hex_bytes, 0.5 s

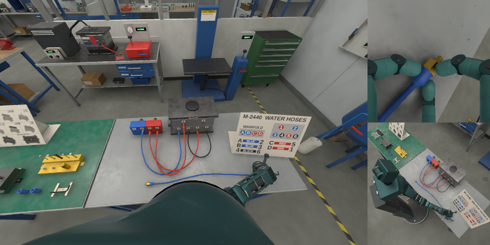R 522 809 220, 63 77 -8, 27 -32 -91, 22, tips 0 -20 137, 16 9 137, -16 9 137. Base. Camera 819, 0 78 63, 100 0 0

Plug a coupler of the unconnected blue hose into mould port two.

7FC80080B800800800FBD80081C7DF7C87E07D28387DF7D4800800800
